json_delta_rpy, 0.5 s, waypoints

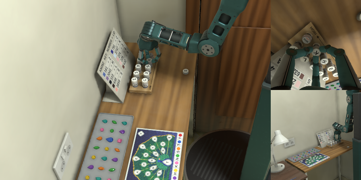R 485 -17 65, 0 0 -100, -69 72 0, 20, tips 0 -18 151, 17 10 151, -15 9 150. Base. Camera -205 1067 1258, 40 -55 -74, -86 -51 -9

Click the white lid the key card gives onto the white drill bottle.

{"arm": {"position": {"x": -1.3, "y": 0.0, "z": 7.6}, "rotation": {"roll": 0.1, "pitch": 0.5, "yaw": 0.1}, "grip": 0.11, "thumb": {"thumb_x": 0.0, "thumb_y": 26.9, "thumb_z": -16.2}, "index": {"index_x": -34.8, "index_y": -20.5, "index_z": -27.1}, "middle": {"middle_x": 32.7, "middle_y": -18.3, "middle_z": -25.7}}}
